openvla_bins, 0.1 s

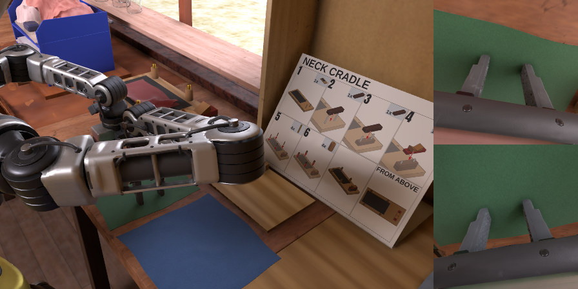R -158 119 924, -1 83 56, 81 -32 50, 44. L -251 48 1028, -1 83 56, 81 -32 50, 44. Base. Camera 1517, 1 -83 -56

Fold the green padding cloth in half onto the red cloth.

128 128 128 128 128 128 89 128 128 128 128 128 128 90 128 128 128
